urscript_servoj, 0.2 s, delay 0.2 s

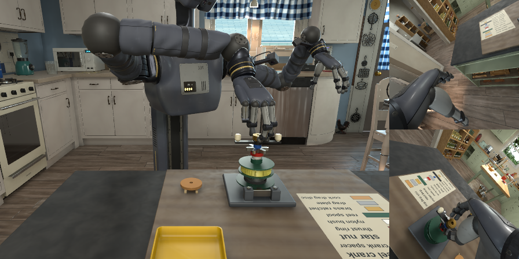R joints 108 30 -100 108 67 -84 92, 551 -81 158, 0 1 -100, 98 -20 0, 32, tips 15 23 124, 24 70 125, 6 70 125, -10 40 65, -22 40 58. L joints -12 71 51 128 81 -97 23, 378 425 212, 0 0 -100, -100 0 0, 96, tips 15 12 123, 21 -106 124, 4 -106 125, -13 -107 122, -28 -104 102. Torso joints 594. Base. Camera 989 -514 344, -83 49 -28, 51 86 0
servoj([1.8779, 0.5170, -1.7482, 1.8843, 1.1728, -1.4631, 1.6068]) # right
rq_move(170) # right
set_thumb([0.015, 0.023, 0.124]) # right
set_index([0.024, 0.070, 0.125]) # right
set_middle([0.006, 0.070, 0.125]) # right
set_ring([-0.010, 0.040, 0.065]) # right
set_little([-0.022, 0.040, 0.058]) # right
servoj([-0.2158, 1.2459, 0.8884, 2.2352, 1.4051, -1.7001, 0.4029]) # left
rq_move(0) # left
set_thumb([0.015, 0.012, 0.123]) # left
set_index([0.021, -0.106, 0.124]) # left
set_middle([0.004, -0.106, 0.125]) # left
set_ring([-0.013, -0.107, 0.122]) # left
set_little([-0.028, -0.104, 0.102]) # left
set_torso([0.594])
set_base([0.000, 0.000, 0.0000])

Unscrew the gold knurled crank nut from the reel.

servoj([1.9498, 0.2049, -1.8835, 1.5291, 1.5198, -1.8369, 2.3630]) # right
rq_move(171) # right
set_ring([-0.010, 0.040, 0.066]) # right
set_little([-0.022, 0.040, 0.060]) # right
servoj([-0.2153, 1.2463, 0.8887, 2.2354, 1.4063, -1.7005, 0.4038]) # left
